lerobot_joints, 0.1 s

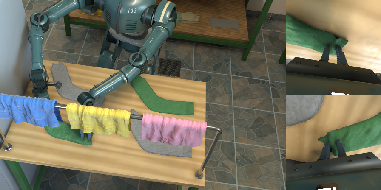R joints 87 25 -103 58 -85 76 -104, 596 -197 814, 1 1 -100, 68 73 1, 22. L joints 82 -2 -95 28 76 -69 50, 680 78 816, 30 8 -95, -26 97 0, 22. Torso joints 333. Base. Camera 1370 548 2210, -59 -18 -79, -38 92 7
{"right_j1.pos": 87.0, "right_j2.pos": 24.6, "right_j3.pos": -102.9, "right_j4.pos": 57.9, "right_j5.pos": -84.5, "right_j6.pos": 76.2, "right_j7.pos": -103.9, "right_grip.pos": 20, "left_j1.pos": 81.7, "left_j2.pos": -2.5, "left_j3.pos": -94.6, "left_j4.pos": 28.2, "left_j5.pos": 76.0, "left_j6.pos": -68.8, "left_j7.pos": 49.6, "left_grip.pos": 20, "t1.pos": 333.3, "forward.pos": 0.0, "left.pos": 0.0, "turn_left.pos": 0.0}

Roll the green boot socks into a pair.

{"right_j1.pos": 86.6, "right_j2.pos": 24.0, "right_j3.pos": -102.9, "right_j4.pos": 56.9, "right_j5.pos": -84.5, "right_j6.pos": 76.0, "right_j7.pos": -104.3, "right_grip.pos": 16, "left_j1.pos": 81.3, "left_j2.pos": -3.1, "left_j3.pos": -94.6, "left_j4.pos": 27.2, "left_j5.pos": 75.8, "left_j6.pos": -68.3, "left_j7.pos": 49.5, "left_grip.pos": 15, "t1.pos": 332.9, "forward.pos": 0.0, "left.pos": 0.0, "turn_left.pos": 0.0}
